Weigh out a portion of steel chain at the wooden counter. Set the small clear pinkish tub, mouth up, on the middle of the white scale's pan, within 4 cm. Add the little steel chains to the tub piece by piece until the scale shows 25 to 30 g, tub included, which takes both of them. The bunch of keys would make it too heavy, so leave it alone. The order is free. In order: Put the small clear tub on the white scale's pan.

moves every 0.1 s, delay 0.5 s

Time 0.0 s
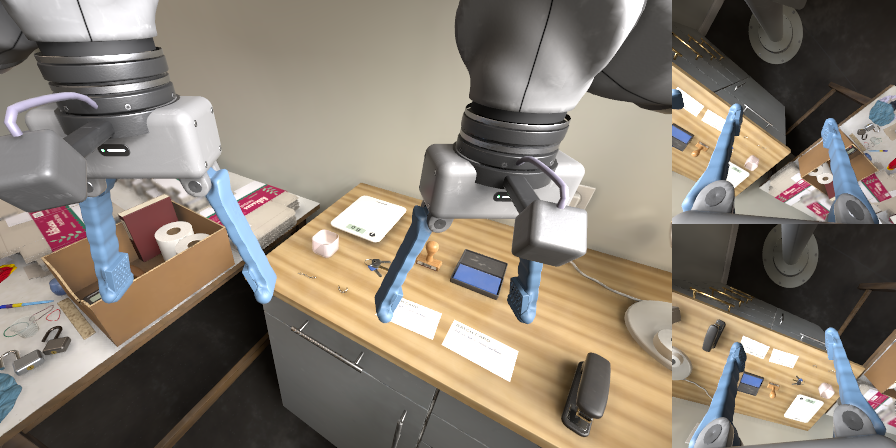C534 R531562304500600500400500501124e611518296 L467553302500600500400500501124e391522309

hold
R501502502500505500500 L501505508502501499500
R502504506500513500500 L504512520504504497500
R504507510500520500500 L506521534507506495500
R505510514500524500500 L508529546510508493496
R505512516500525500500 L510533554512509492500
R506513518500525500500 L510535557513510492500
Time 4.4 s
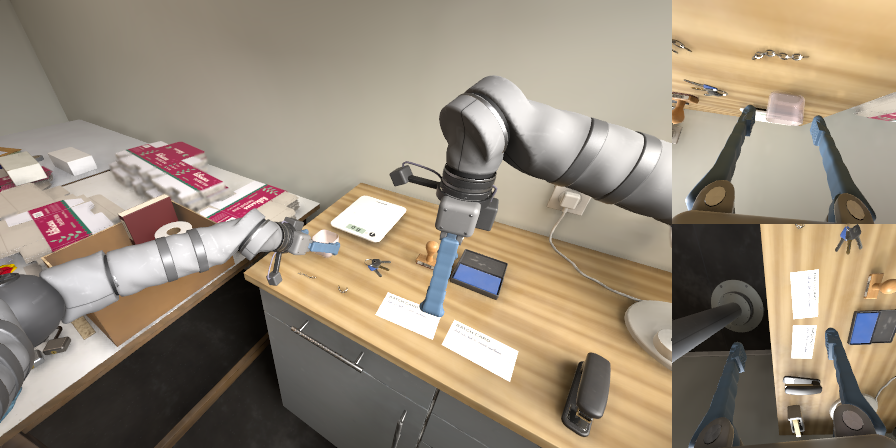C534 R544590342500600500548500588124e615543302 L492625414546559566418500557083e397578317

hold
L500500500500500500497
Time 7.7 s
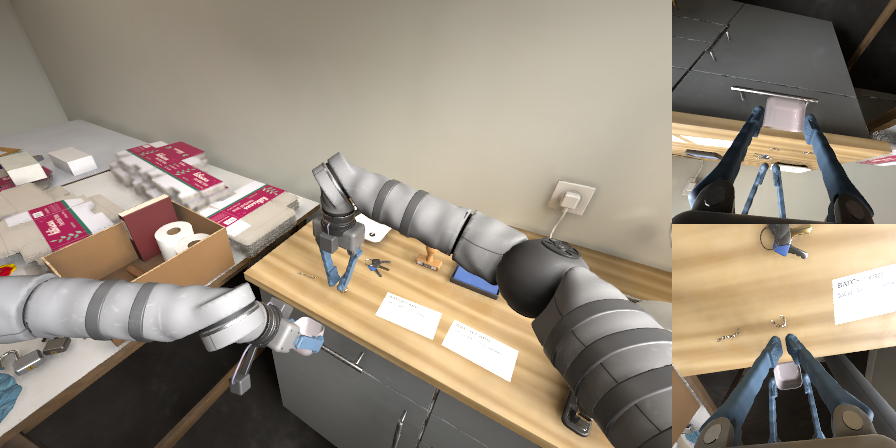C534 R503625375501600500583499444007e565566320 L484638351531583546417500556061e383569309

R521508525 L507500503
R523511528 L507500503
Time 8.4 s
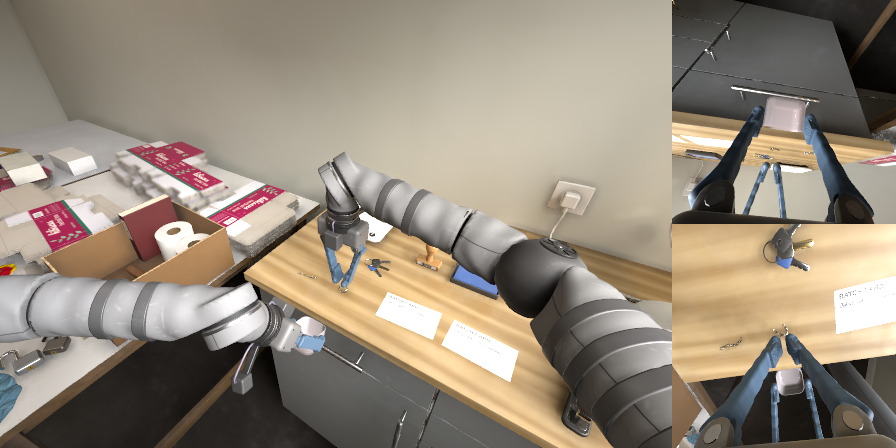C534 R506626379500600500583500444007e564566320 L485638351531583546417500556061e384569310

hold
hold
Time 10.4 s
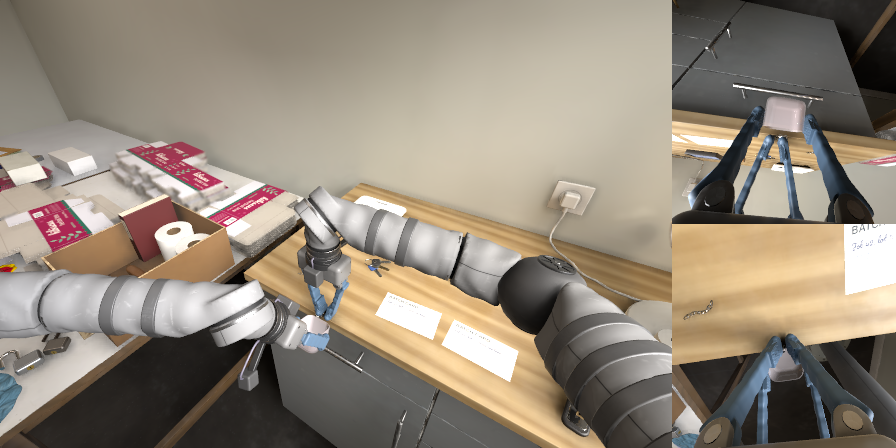C534 R495635362501600501583500444007e567573319 L487638352531583546417500556061e385569311

R487490533511480498500 L490499507
R486496536512479497500 L487500509
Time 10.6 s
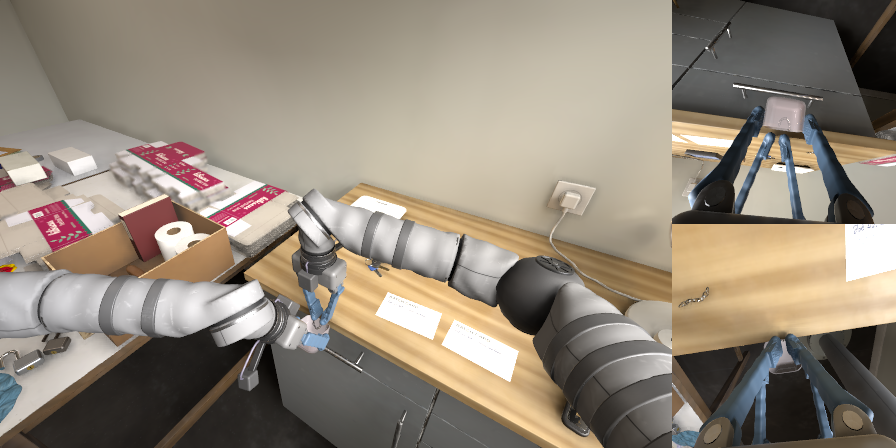C534 R493634359500600500583500444007e566573319 L487638352531583546417500556061e385569311

R485497537512479496500 L485500510
R485498538513479496500 L485500510
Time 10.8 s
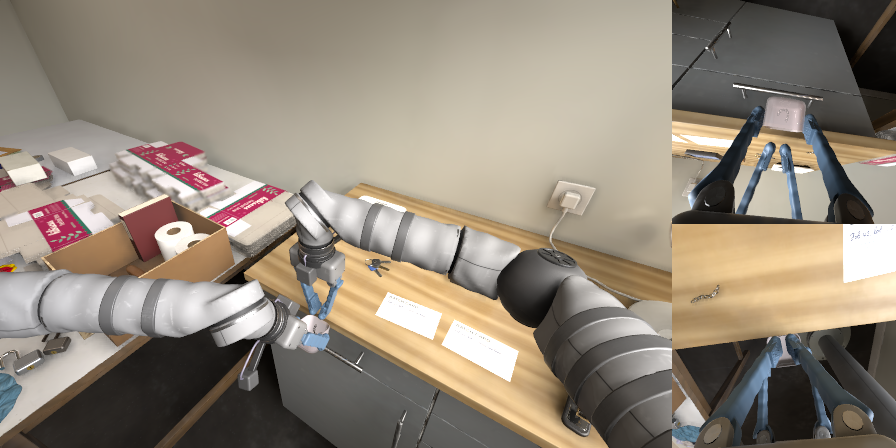C534 R493629360500600502585501447007e566570319 L487638352531583546417500556061e385569311

R485498537512480496500 L484500509
R487499533511482496500e483492499 L484500509
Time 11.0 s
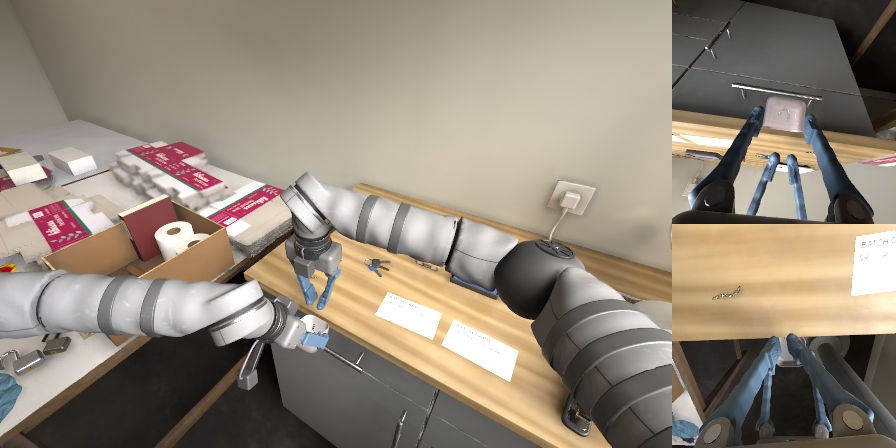C534 R491627365501600508590503457013e564567320 L486638353531583546417500556061e385569311

R490499526509486496500 L485500508
R494499516506491497500 L489500506
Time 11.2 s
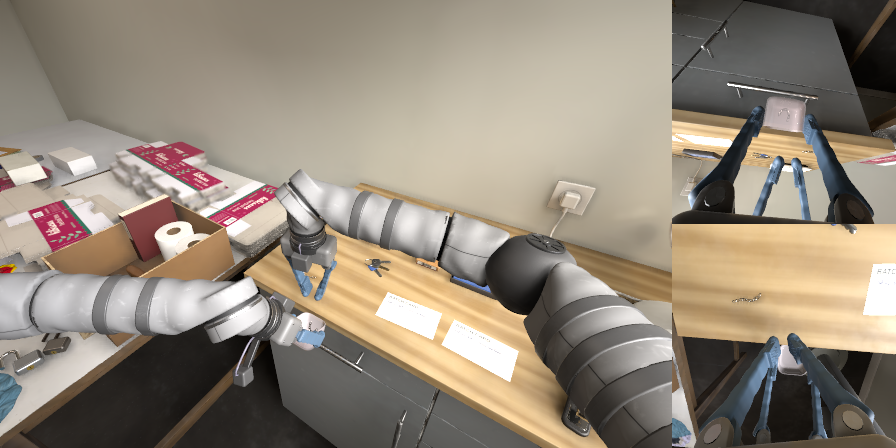C534 R488626371501599514595504468013e561565320 L484638354531583546417500556061e384569310

R497499508
hold
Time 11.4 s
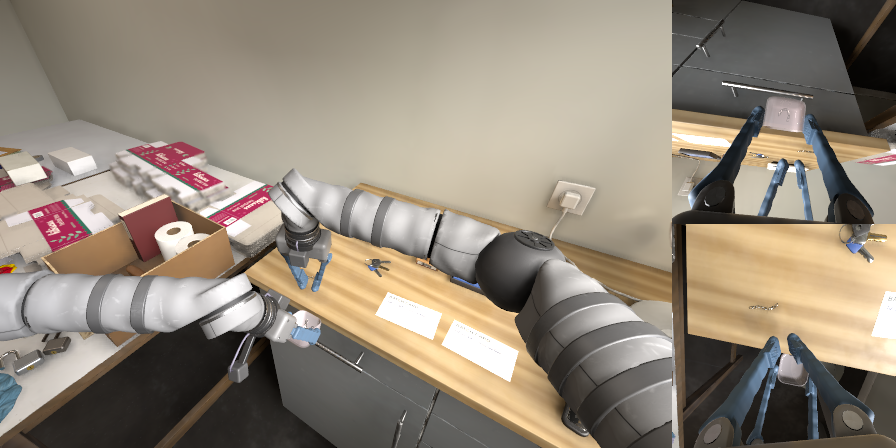C534 R486626377501598521598503480013e558564320 L482638356531583546417500556061e382569308

hold
hold
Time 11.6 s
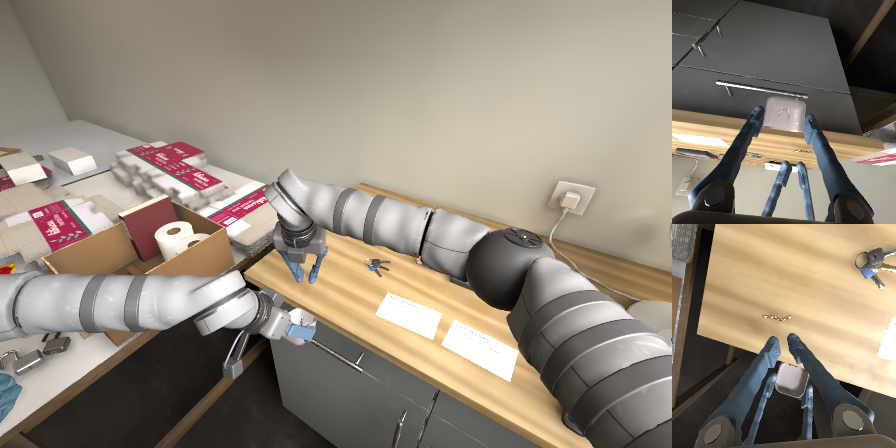C534 R484626382501596527599501490013e554563320 L479638357531583546417500556061e380568307

R501501511 L502500499
R501502523500501500500 L505500498
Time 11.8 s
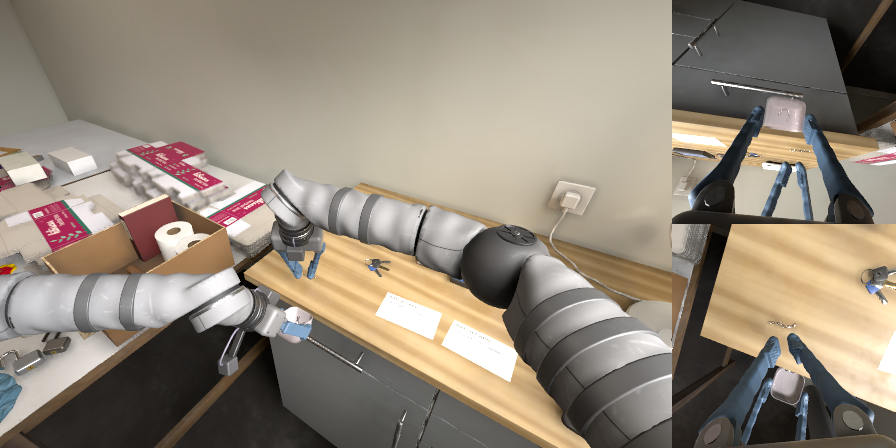C534 R483625385502595530600500495013e552561320 L477638358531583546417500556061e379568305

R501504533 L507500497
R502507536501502500500 L507500497
R502513531 L507500497
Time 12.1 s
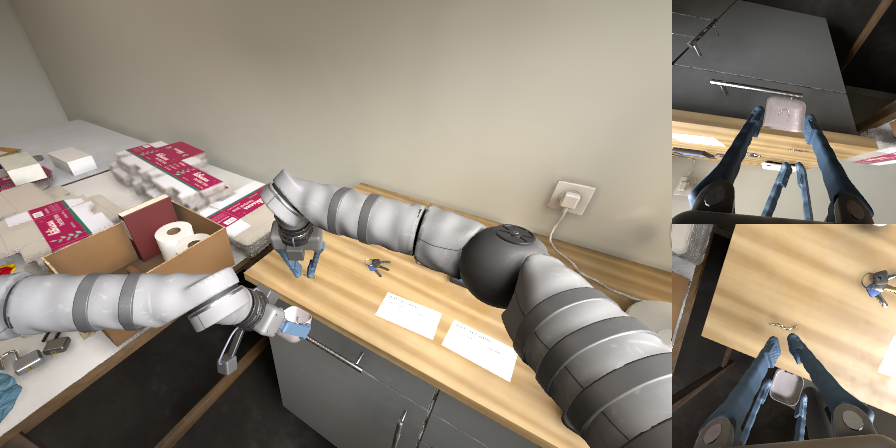C534 R483625385502595530600500495013e552561320 L477638359531583546417500556061e378568305

R502519523501502500500 L507500497
R501521513 L505500498
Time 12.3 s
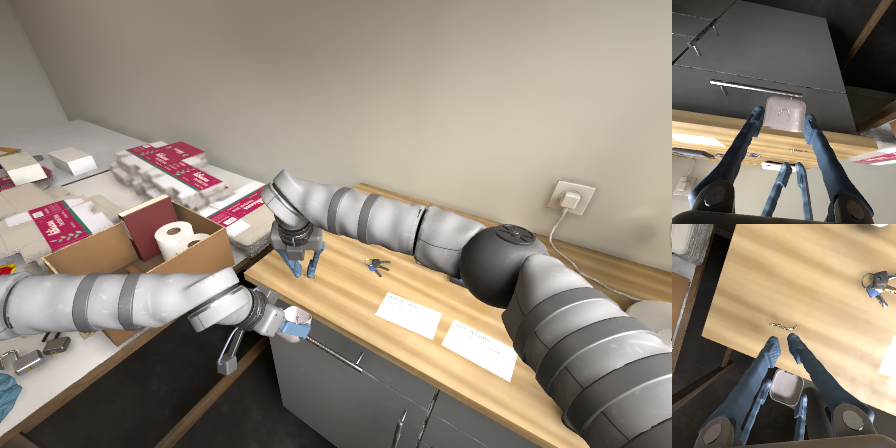C534 R483625386502595531600500495013e551561320 L477638359531583546417500556061e378568305

R501519505
R500513496498500500500
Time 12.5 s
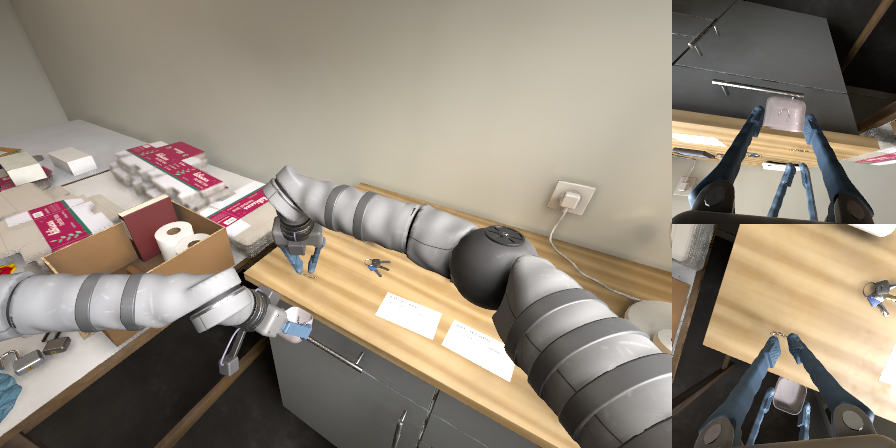C534 R483626391502595530600500495013e547561319 L478638358531583546417500556061e379568306

R499507488495499501500
R498503484493495501500
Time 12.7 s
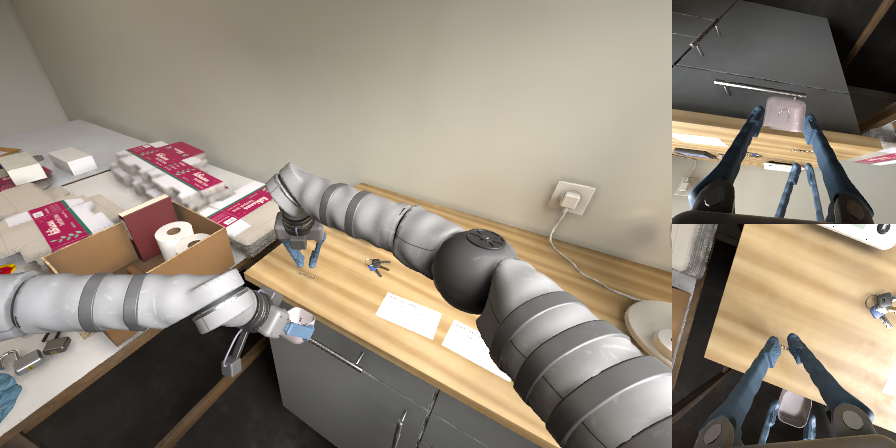C534 R483627397502595530600500494013e542562318 L479638358531583546417500556061e380568307

R498501483493490500500
R498501485494484500500
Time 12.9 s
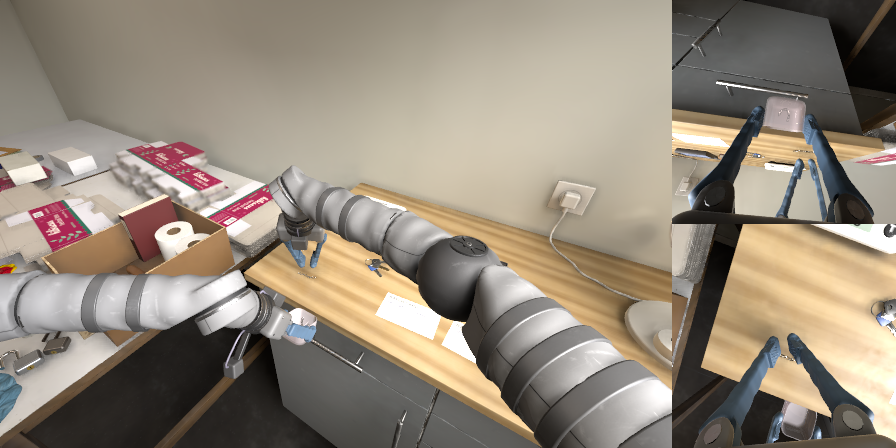C534 R484631399502595530600500493013e537564317 L480638357531583546417500556061e380568307

R498501486495482500500
R499501485494483500500
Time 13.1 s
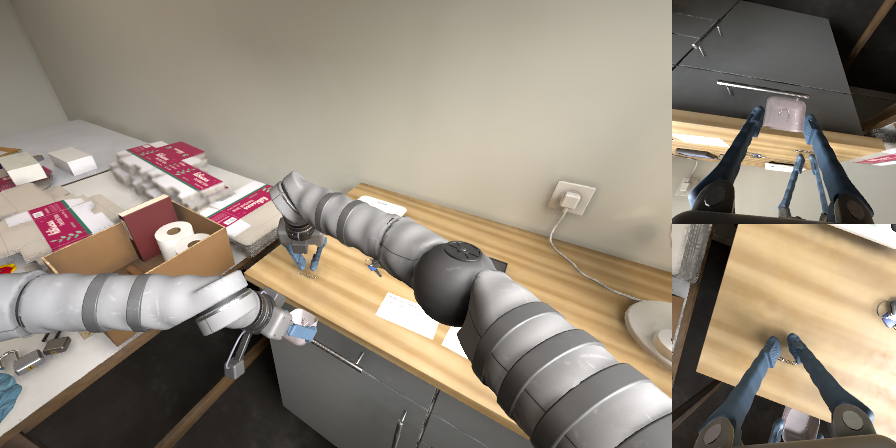C534 R484633399502595530600500493013e537565317 L480638357531583546417500556061e381568307

R501501482493487499500
R503501478491492498500
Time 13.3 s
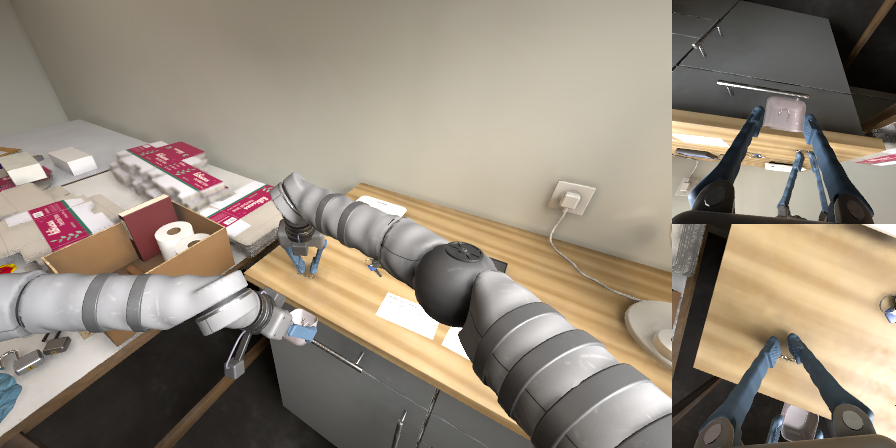C534 R483634397501596527600500494013e538565317 L480638357531583546417500556061e381568307

R504501476490496498500
R505501475490499498500
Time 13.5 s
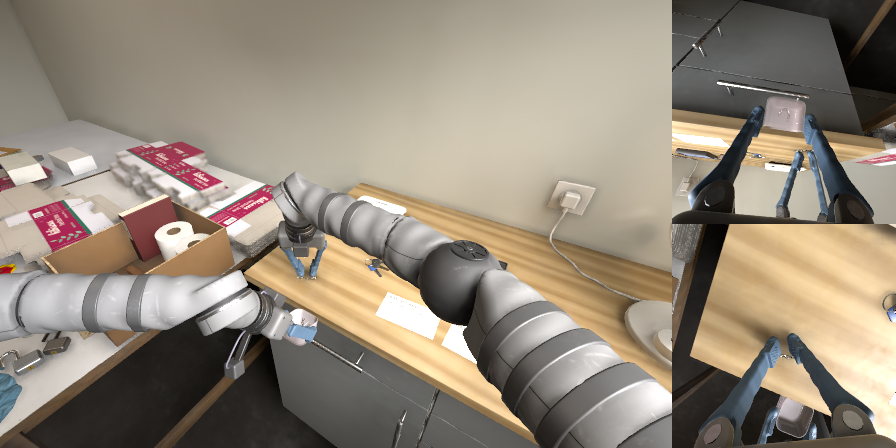C534 R483634395500597524600500499013e539565318 L480638357531583546417500556061e381568307

R505501475490500498500
R505501476490500498500
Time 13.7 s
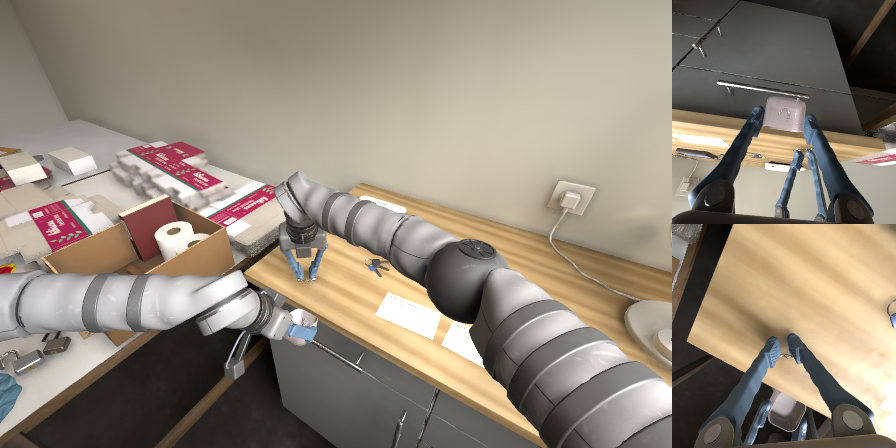C534 R483634392497598520599500512013e542565318 L480638357531583546417500556061e381568307

R504501479492500498500
R503501486494500499500
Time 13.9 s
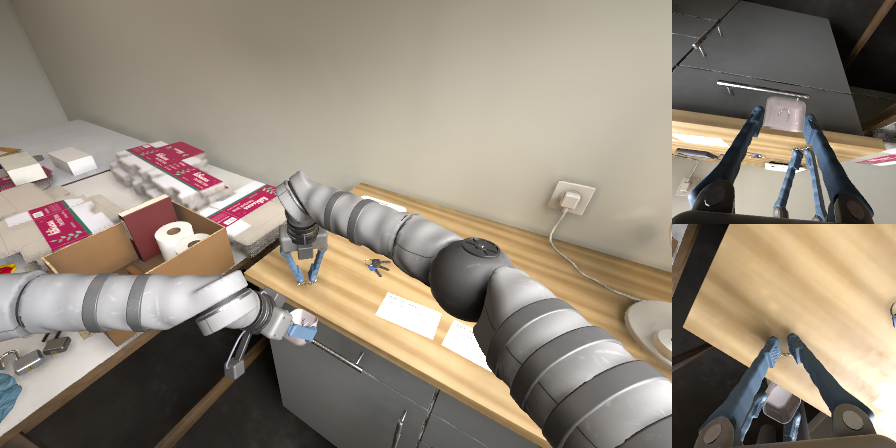C534 R483634389497599516598500518013e543565318 L480638357531583546417500556061e381568307

R502501492
hold
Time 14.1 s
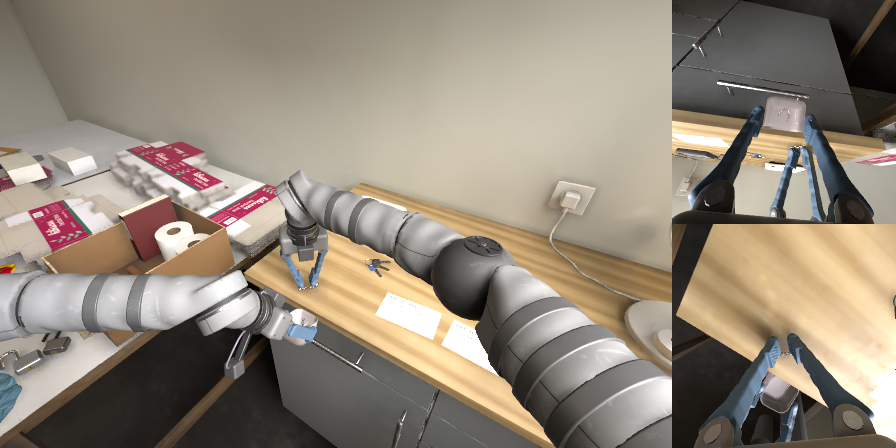C534 R484634385498599510598500519013e543564319 L480638357531583546417500556061e381568307

hold
hold
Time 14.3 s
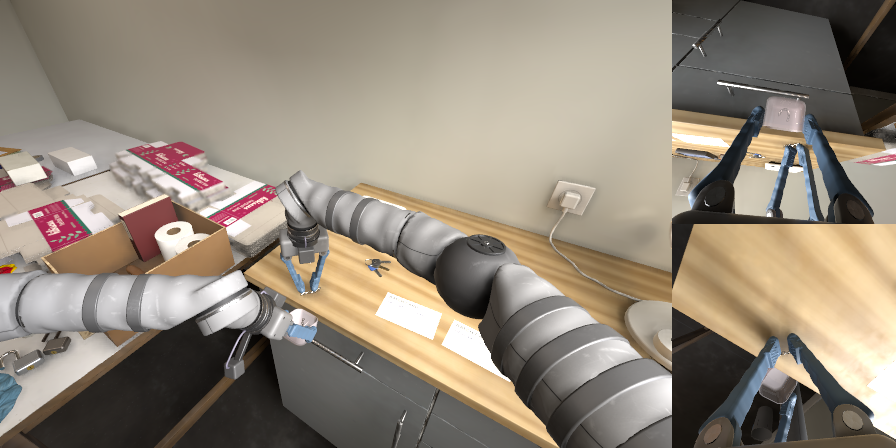C534 R484635381499600505598500519013e544564319 L480638357531583546417500556061e381568307

R502500493
R503501485 L501500500
